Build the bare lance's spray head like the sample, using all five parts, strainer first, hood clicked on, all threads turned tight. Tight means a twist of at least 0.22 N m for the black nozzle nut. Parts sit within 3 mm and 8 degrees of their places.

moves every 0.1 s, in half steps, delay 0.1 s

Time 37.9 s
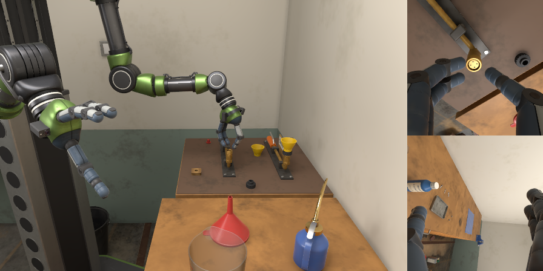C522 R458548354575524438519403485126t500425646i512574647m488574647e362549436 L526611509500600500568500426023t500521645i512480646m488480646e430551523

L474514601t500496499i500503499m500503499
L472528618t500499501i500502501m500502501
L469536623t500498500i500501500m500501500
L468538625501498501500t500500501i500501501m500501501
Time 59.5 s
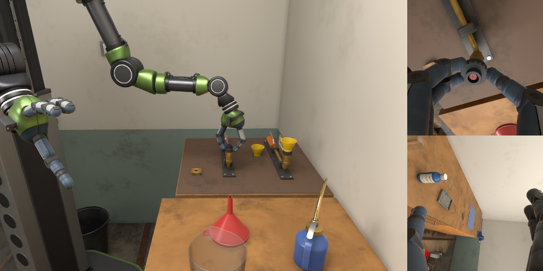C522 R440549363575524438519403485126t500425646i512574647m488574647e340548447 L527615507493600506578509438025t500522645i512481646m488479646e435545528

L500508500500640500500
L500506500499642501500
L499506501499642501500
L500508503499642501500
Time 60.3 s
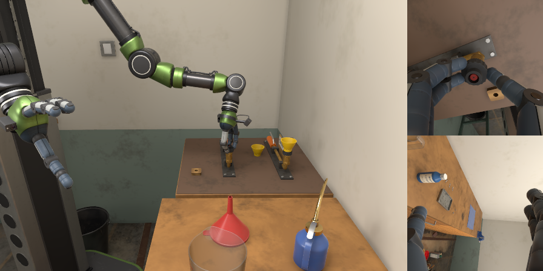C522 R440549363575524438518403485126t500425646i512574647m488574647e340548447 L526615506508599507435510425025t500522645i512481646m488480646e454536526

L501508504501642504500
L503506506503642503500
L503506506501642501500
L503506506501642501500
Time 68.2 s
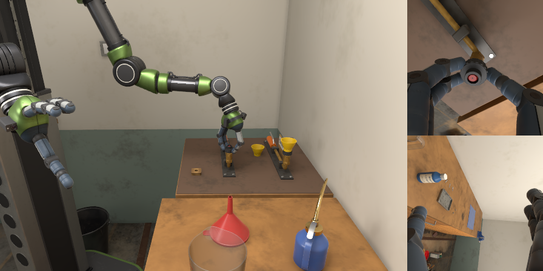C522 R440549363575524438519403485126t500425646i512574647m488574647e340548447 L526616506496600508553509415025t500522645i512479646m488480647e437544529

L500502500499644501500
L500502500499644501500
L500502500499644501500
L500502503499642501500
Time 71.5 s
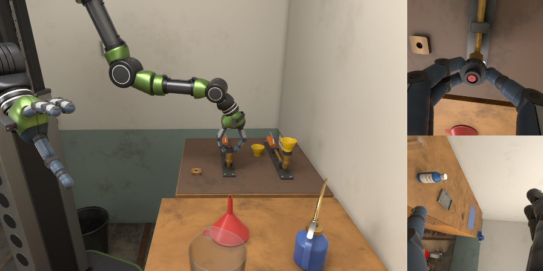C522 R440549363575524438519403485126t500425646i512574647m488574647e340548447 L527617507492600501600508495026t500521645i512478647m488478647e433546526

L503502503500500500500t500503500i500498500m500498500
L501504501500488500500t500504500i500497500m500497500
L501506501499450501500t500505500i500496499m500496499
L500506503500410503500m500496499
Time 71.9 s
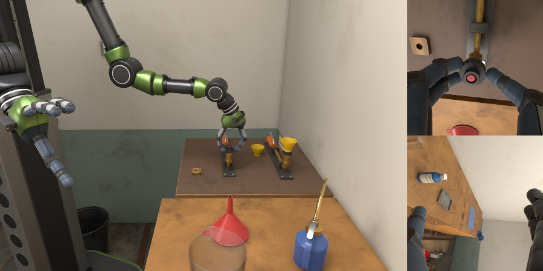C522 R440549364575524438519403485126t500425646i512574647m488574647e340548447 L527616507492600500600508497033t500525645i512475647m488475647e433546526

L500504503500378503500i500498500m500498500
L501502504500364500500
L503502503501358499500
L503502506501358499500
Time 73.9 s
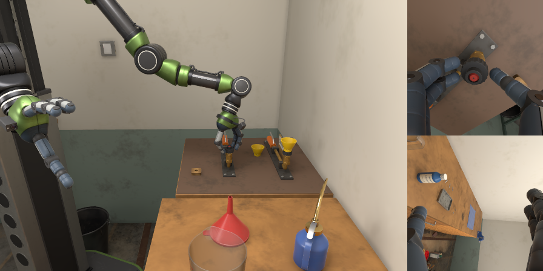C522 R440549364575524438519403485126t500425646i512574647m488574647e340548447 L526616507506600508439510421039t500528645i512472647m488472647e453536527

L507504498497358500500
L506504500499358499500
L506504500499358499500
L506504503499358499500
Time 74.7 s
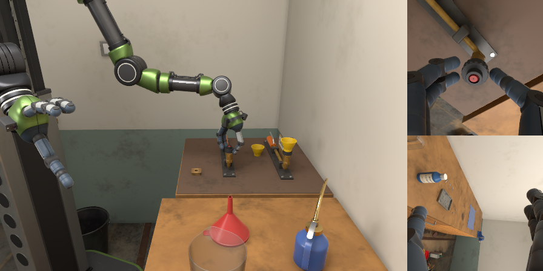C522 R440549364575524438519403485126t500425646i512574647m488574647e340548447 L527616507492600506577510437039t500528645i512472647m488472647e435545528

hold
hold
hold
hold
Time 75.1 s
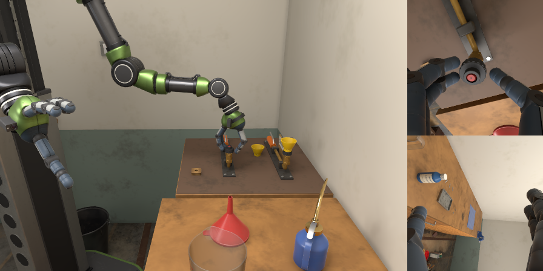C522 R440549363575524438519403485126t500425646i512574647m488574647e340548447 L527616506493600504585509449039t500528645i512472647m488472647e434546528

Lt500496501i500505500m500506500
hold
Lt500496500i500505500m500506500
Lt500494500i500505500m500506500
Lt500494500i500505500m500501500
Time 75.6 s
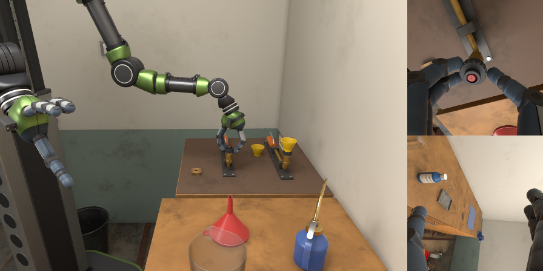C522 R440549364575524438519403485126t500425646i512574647m488574647e340548447 L527616506493600504585509449030t500524646i512477647m488477647e434546528

Lt500495500i500501500
Lt500496498i500504498m500506498
Lt500492496i500508497m500511497
Lt500488495i500512496m500514496
Li500511497
L501504501500520500500t500488496m500512496
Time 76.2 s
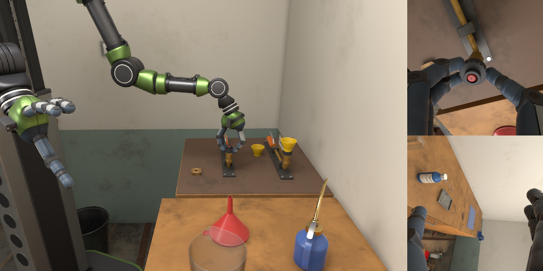C522 R440549364575524438519403485126t500425646i512574647m488574647e340548447 L527616507493600505585509448025t500521645i512479646m488479647e434546528

L501504501500562500500
L500504500500604500500
L500504500500630500500
L500504500500640500500
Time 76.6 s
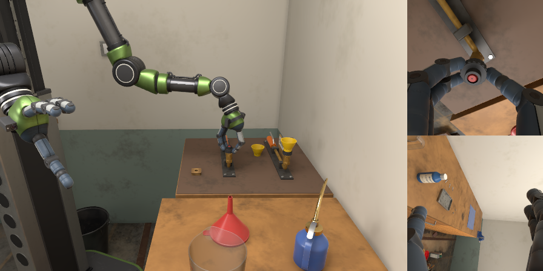C522 R440549363575524438519403485126t500425646i512574647m488574647e340548447 L527617506496600508553509415025t500521645i512479646m488479647e437544528

L500504500499644501500
L499502501499644501500
L499502501499644501500
L500504503499642501500
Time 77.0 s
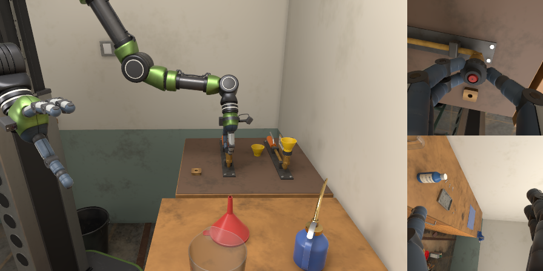C522 R440549363575524438519403485126t500425646i512574647m488574647e340548447 L526617506503600509483510402025t500521645i512480646m488480646e447540528

L500504503500642503500
L501502504500642503500
L500502506501644504500
L500502506503644503500
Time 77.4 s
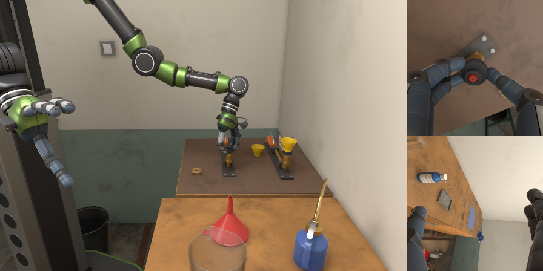C522 R440549363575524438519403485126t500425646i512574647m488574647e340548447 L526617507509600503412510454025t500522645i512480646m488480646e457534525

L503502506503642503500
L503504506501642501500
L503502506501642501500
L504502507501642501500
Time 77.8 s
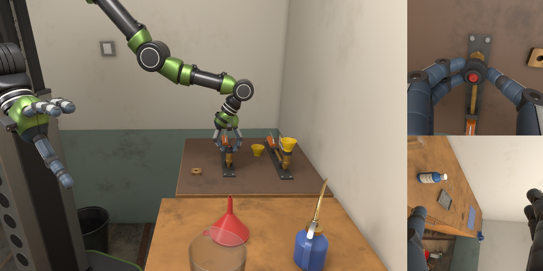C522 R440549363575524438519403485126t500425646i512574647m488574647e340548447 L526617507509599496407510535025t500521645i512480646m488480646e459531521

L506504506503642500500
L507504504503642500500
L506504503503642500500
L507502504503642500500
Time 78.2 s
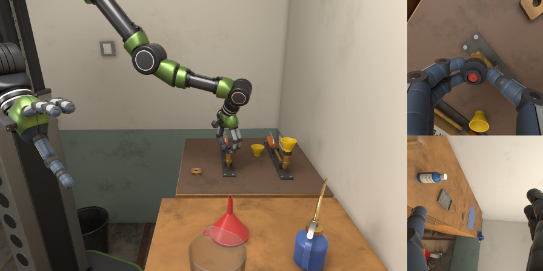C522 R440549363575524438519403485126t500425646i512574647m488574647e340548447 L526617507504600491453510588025t500521645i512479646m488480646e453535519

L506502503501642499500
L507502501501642499500
L507502501501640499500
L506502500501640499500
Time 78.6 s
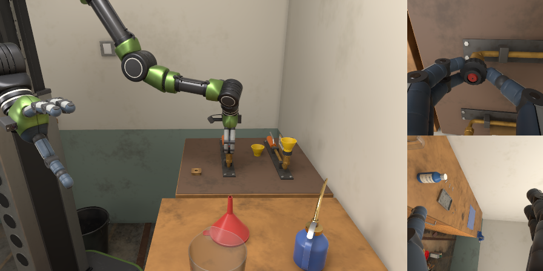C522 R440549363575524438519403485126t500425646i512574647m488574647e340548447 L526617507497600491533510594025t500521645i512479646m488480647e442541521

L506502500501642499500
L506502500500640497500
L504502499499638499500
L506502500499620499500
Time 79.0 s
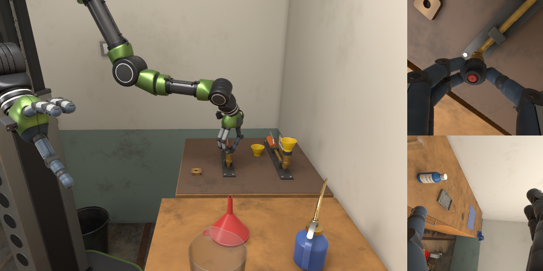C522 R440549364575524438519403485126t500425646i512574647m488574647e340548447 L527617507491600497591509540025t500521645i512479646m488480647e434545525

L506502500500580497500
hold
hold
hold
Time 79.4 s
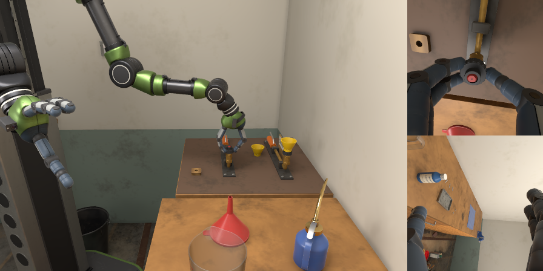C522 R440549363575524438519403485126t500425646i512574647m488574647e340548447 L527617507492600501600508497025t500521645i512479647m488479647e432546526

hold
L504502501499502501500t500490496i500508497m500509497
L504502501499504501500t500496499i500504499m500504499
L504502501499504501500t500501500i500499500m500499500
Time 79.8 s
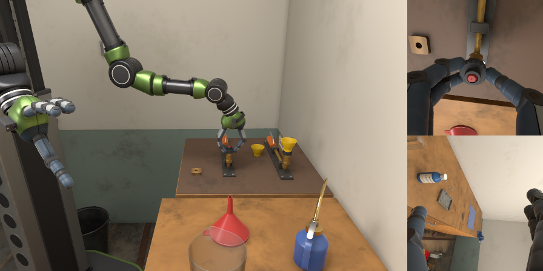C522 R440549363575524438519403485126t500425646i512574647m488574647e340548447 L527617507492600501600508495026t500521645i512478647m488478647e432546526

L501502501499504501500t500502500i500499500m500499500
L501504501499500501500t500503500i500498500m500498500
L501504501500488503500t500504500i500497500m500497500
L501506501500452503500t500505500i500496499m500496499
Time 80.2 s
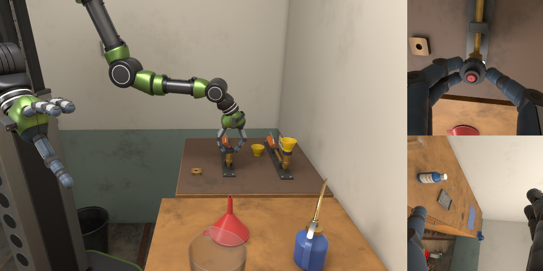C522 R440549364575524438519403485126t500425646i512574647m488574647e340548447 L527617507492600500600508497033t500525645i512475647m488475647e432546527

L500504503500416503500t500504500
L500504503500390500500i500498500m500498500
L503502503500380500500
L503504503500376500500t500501500
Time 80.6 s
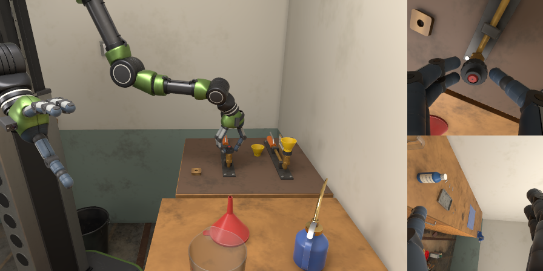C522 R440549363575524438519403485126t500425646i512574647m488574647e340548447 L526617507492600495583509555039t500528645i512472647m488472647e435545524

L504504504500374500500
L503504503501374501500
L501502501501376501500
L501502501501376501500
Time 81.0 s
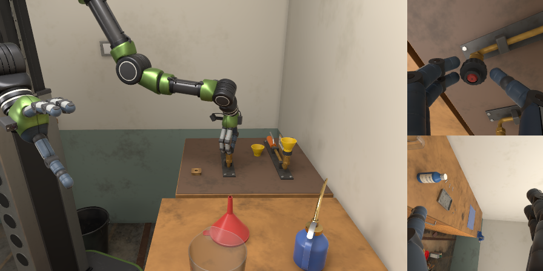C522 R440549363575524438519403485126t500425646i512574647m488574647e340548447 L526617507498600491525510596039t500528645i512472647m488472647e443541521

L500502503501376501500
L500504503501376501500
L501504501501376501500
L500504500500376503500
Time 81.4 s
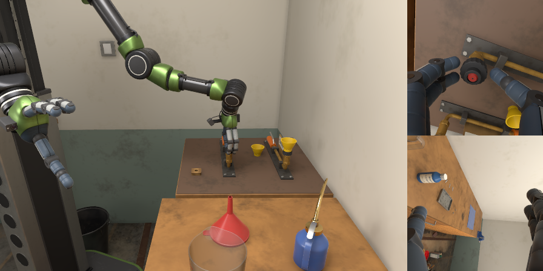C522 R440549363575524438519403485126t500425646i512574647m488574647e340548447 L526617507504600492463509592039t500528645i512472647m488472647e452536519

L501502499499376501500
L501502499499376501500
L503502500499384501500
L501502501500418503500
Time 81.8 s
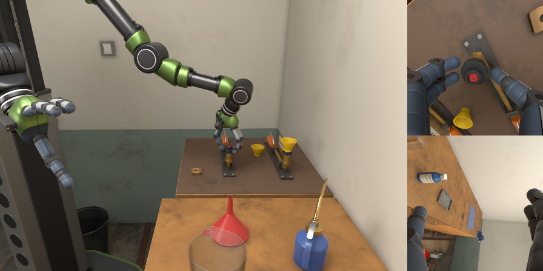C522 R440549363575524438519403485126t500425646i512574647m488574647e340548447 L526617507509600496411510545039t500528645i512472647m488472647e459531520

L503502503500456503500
hold
hold
hold
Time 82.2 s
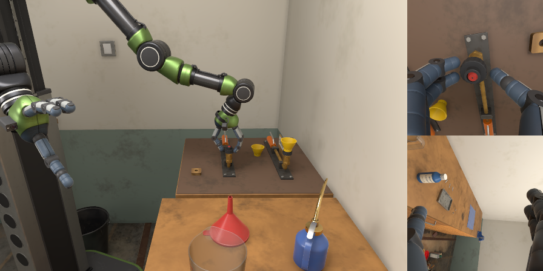C522 R440549363575524438519403485126t500425646i512574647m488574647e340548447 L526617507508600498404509527039t500528645i512472647m488472647e460530521

L504506501500500500500
hold
Lt500496500i500505500m500505500
hold
Lt500496500i500505500m500505500
Lt500496500i500505500m500506500
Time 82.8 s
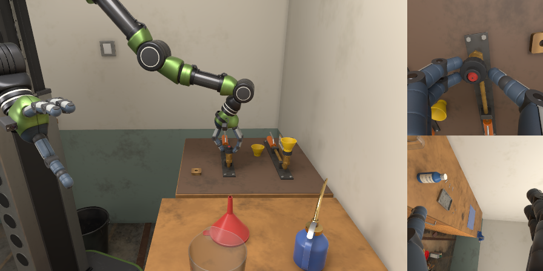C522 R440549364575524438519403485126t500425646i512574647m488574647e340548447 L526617507509600498404509527031t500525645i512476647m488476647e460530521

Lt500496500i500501500m500505500
Lt500496501m500502500
L503504500t500496499i500505499m500505499
Lt500486494i500514495m500513495
Lt500476489i500522492m500521492
Lt500474487i500523491m500523490
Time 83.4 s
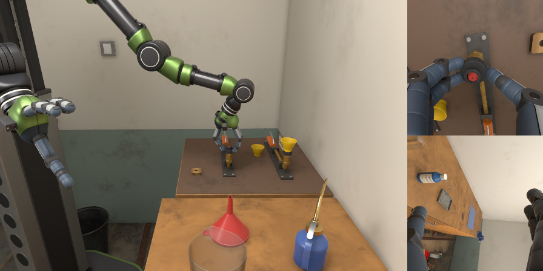C522 R440549364575524438519403485126t500425646i512574647m488574647e340548447 L526617507509600498404509527025t500521645i512478646m488479647e460530521

L504502501500522500500i500523491m500523491
L506502503500558500500
L506502503500594500500i500523491
L506502503500614500500
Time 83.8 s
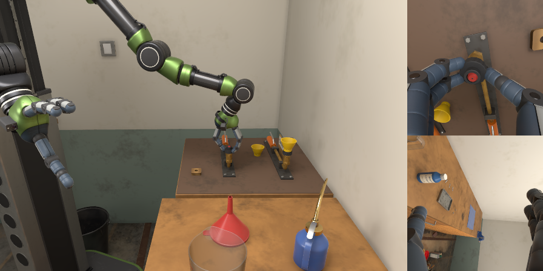C522 R440549364575524438519403485126t500425646i512574647m488574647e340548447 L526617507508600495415509551023t500520644i512479646m488480646e459531520

L506502503500620500500
L507502501500622500500
L507502501501622499500
L507502501501624499500
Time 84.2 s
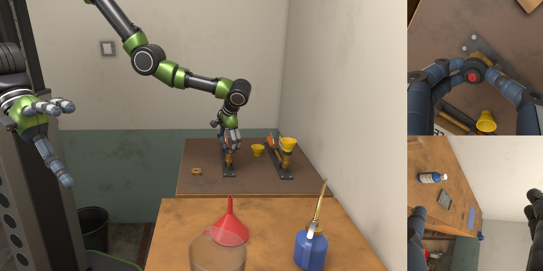C522 R440549364575524438519403485126t500425646i512574647m488574647e340548447 L526617508503600491468510594023t500520644i512479646m488480646e452536519

L506502500501624499500
L506502500501624499500
L506502500501614499500
L506502500501600499500
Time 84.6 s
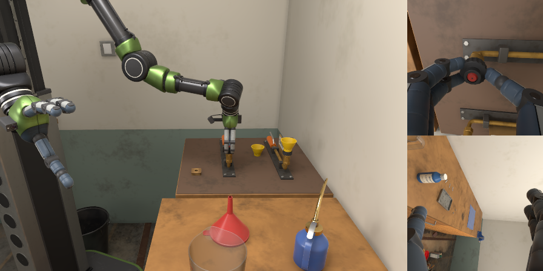C522 R440549364575524438519403485126t500425646i512574647m488574647e340548447 L527617507497600491529509595023t500520644i512479646m488480646e443541521

L504502501501588499500
L504502501499582499500
L503502500499580499500
L503502500499578499500
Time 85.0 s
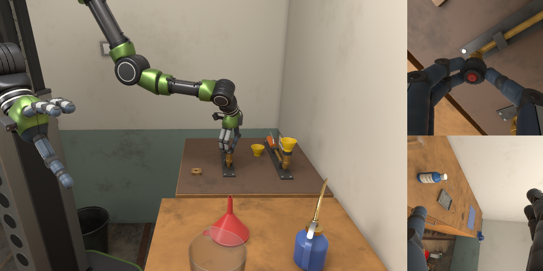C522 R440549363575524438519403485126t500425646i512574647m488574647e340548447 L527617507493600494573509568023t500520644i512479646m488480646e437544523

L503502500500564497500
L503502503499542499500
L500504506500520500500
Lt500476489i500525490m500519492
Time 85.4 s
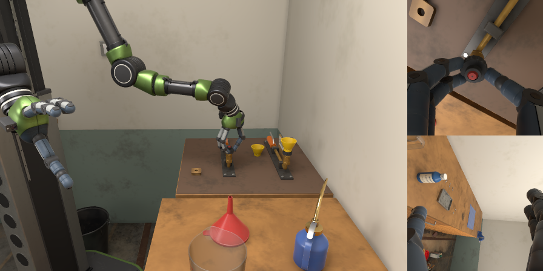C522 R440549363575524438519403484126t500425646i512574647m488574647e340548447 L527617506492600497591508541023t500520644i512478647m488483646e435545524

L502504507
hold
Lt500481492i500520493m500514494
L502502507t500493498i500507498m500505498
Lt500501500i500499500m500499500
L502500507t500502500i500498500m500499500
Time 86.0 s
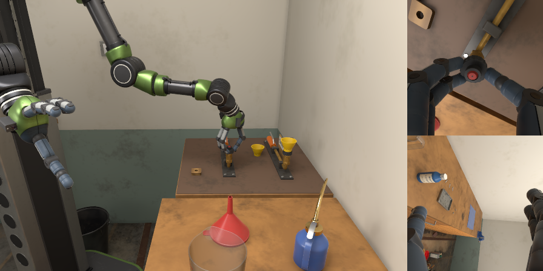C522 R440549363575524438519403484126t500425646i512574647m488574647e340548447 L527617506492600497592508539025t500521644i512477647m488481646e435545524

Lt500503500i500497500m500499500
L501498504t500504500i500496500m500498499
L503492503t500513501i500489500m500487499
L507468507500496500500t500520501i500483500m500476499
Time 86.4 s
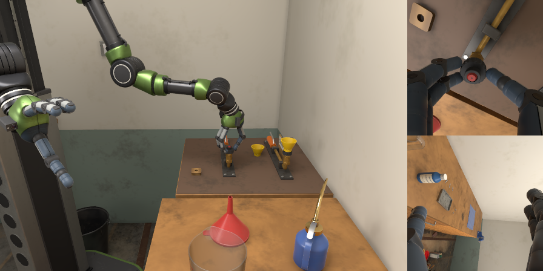C522 R440549364575524438519403485126t500425646i512574647m488574647e340548447 L527616507492600497592508539037t500527644i512472647m488474646e434545525

L516442515499490499500
L537426539500484497500m500489500
L557424564501478496500m500498500
L576432585503474497500m500502500
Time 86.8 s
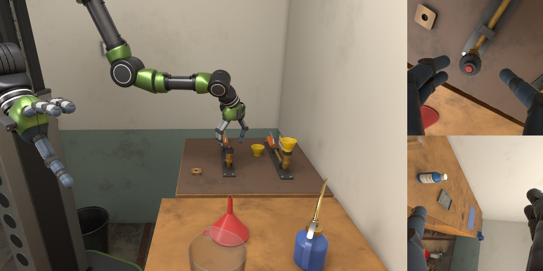C522 R440549363575524438518403485126t500425646i512574647m488574647e340548447 L530606511494600496589507544069t500543645i512458647m488455646e437544526

L586442598504472496500
L592450603504472496500
L592456606504472496500
L592460606504472496500
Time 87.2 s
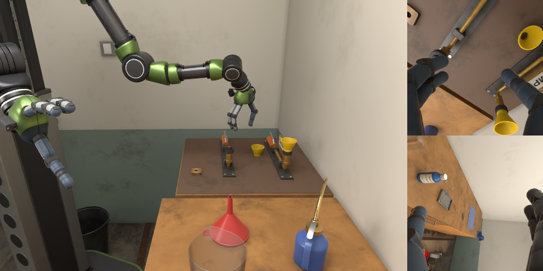C522 R440549364575524438519403485126t500425646i512574647m488574647e340548447 L545596526497600497581504558069t500544645i512458647m488457646e450538528

L588464602504474496500
L579468588504478496500
L566476573504482496500
L543486548503488497500
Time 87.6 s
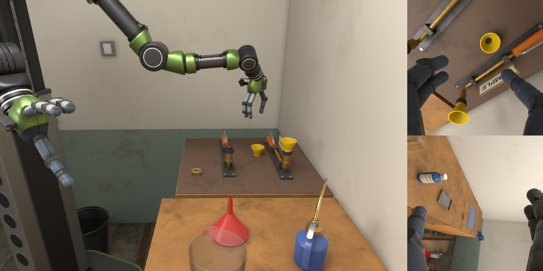C522 R440549364575524438519403485126t500425646i512574647m488574647e340548447 L560589543500600499571501570069t500544645i512458647m488457646e463529533

hold
hold
hold
hold
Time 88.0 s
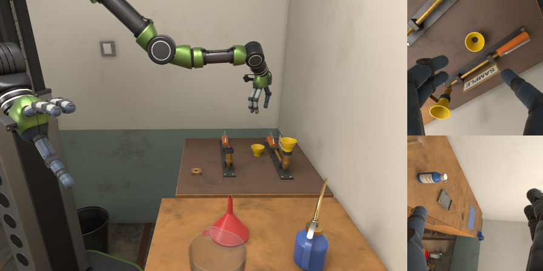C522 R440549363575524438519403485126t500425646i512574647m488574647e340548447 L563588546500600500569500572069t500544645i512458647m488457646e466527534

R504504501 L506508500
R506514503e501512504 L506516500e493518496
R504528501e501526504 L504530501e493534496
R503544503e500542506 L503546500e491550497
R503558503e499548507 L503562500e493556496
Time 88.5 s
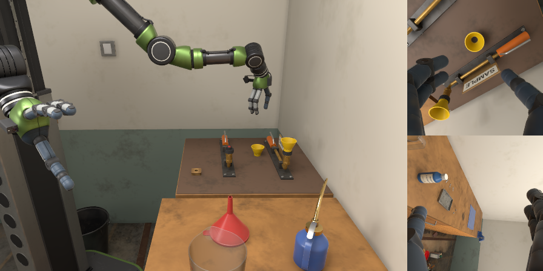C522 R440551363575524438519403485126t500425646i512574647m488574647e340551447 L563590546500600500569500572069t500544645i512458647m488457646e466530534

R504564501e496550507 L504568501e494558497
R504562501e499550507 L504564501e494558497
R504556501e500550506 L504558501e494558497
R503554503e500550506 L504556501e493558496
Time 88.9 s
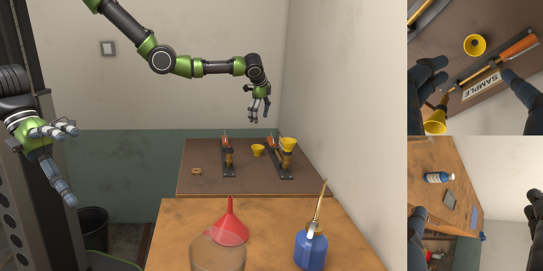C522 R440562363575524438519403485126t500425646i512574647m488574647e339560447 L563602546500600500569500572069t500544645i512458647m488457646e466539534

R503554503e500552506 L504558501e493558496
R503554503e500552506 L504558501e493560496
R504554501e501554504 L504556501e493560496
R504556501e501554504 L504556501e493560496
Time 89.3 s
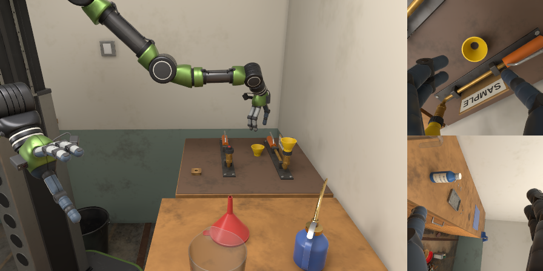C522 R440570364575524438519403485126t500425646i512574647m488574647e339569447 L563610546500600500569500572069t500544645i512458647m488457646e466548534

R504556501e501554504 L503558500e491560497
R504552501e501554504 L503556500e491560497
R503552503e501552504 L503556500e493560496
R503548503e501552504 L504552501e494560497
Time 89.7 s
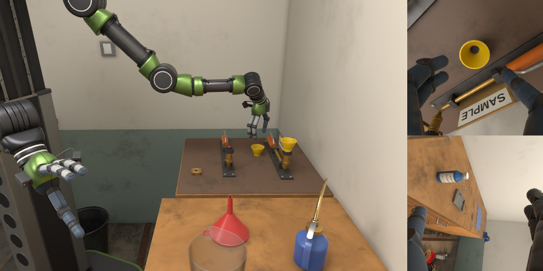C522 R440579364575524438519403485126t500425646i512574647m488574647e339578447 L563618546500600500569500572069t500544645i512458647m488457646e466557534

R503540503e504554501 L503544503e493560499
R504526501e504538501 L503528503e493544499
hold
hold
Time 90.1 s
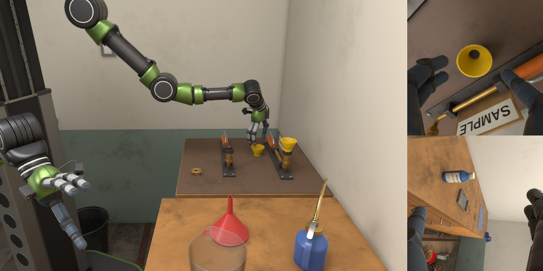C522 R440585364575524438519403485126t500425646i512574647m488574647e340585447 L563624546500600500569500572069t500544645i512458647m488457646e466564534

hold
L504524501
L504542501
L504558501
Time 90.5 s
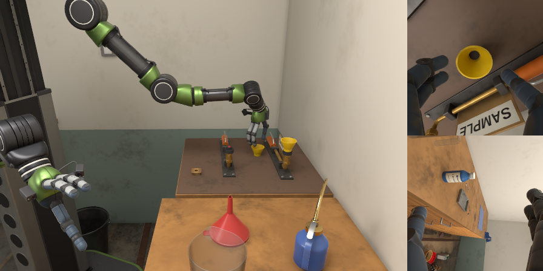C522 R440585364575524438519403485126t500425646i512574647m488574647e340585447 L563628546500600500569500572069t500544645i512458647m488457646e466563534

L504560501
L504556501
L504550501
L504544501
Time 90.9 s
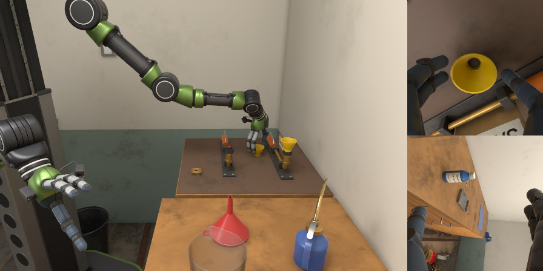C522 R440585364575524438519403485126t500425646i512574647m488574647e340585447 L563636546500600500569500572069t500544645i512458647m488457646e468562534

L504536501
L504524501
hold
L503508500
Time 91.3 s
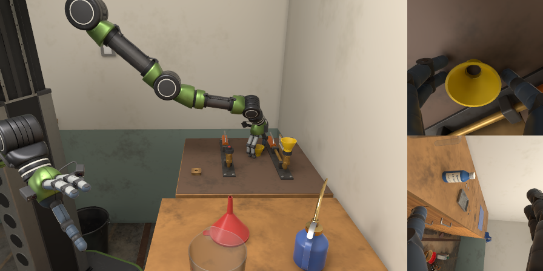C522 R440585364575524438519403485126t500425646i512574647m488574647e340585447 L563640547500600500569500572069t500544645i512458647m488457646e469560534

hold
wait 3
L504506501
L507508501
hold
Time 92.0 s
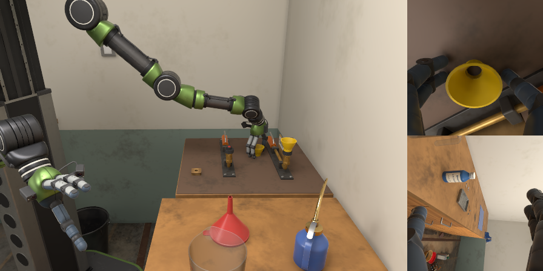C522 R440585364575524438519403485126t500425646i512574647m488574647e340585447 L563640546500600500569500572069t500544645i512458647m488457646e469560534

hold
hold
hold
Lt500495500i500505499m500505500
Li500505500
